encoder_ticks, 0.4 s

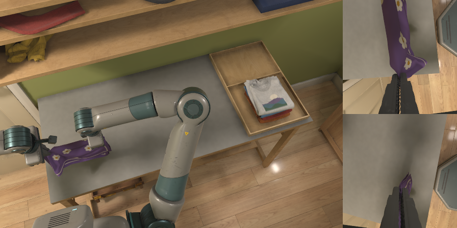R joints 142 32 -107 125 -61 77 -5, 452 -114 1106, 24 -1 -97, -97 1 -24, 5. L joints 118 30 -78 124 111 -99 6, 453 97 1107, 24 0 -97, -97 1 -24, 3. Torso joints 596. Base. Camera -116 -239 2191, 47 -14 -87, -30 -95 -1
3662,2411,833,3467,1356,2926,1991,5,3390,2394,1165,3455,3309,921,2114,3,596,0,0,2048

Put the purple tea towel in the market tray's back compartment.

3662,2413,833,3468,1356,2926,1990,6,3390,2393,1165,3454,3309,920,2113,0,596,0,-16,2048
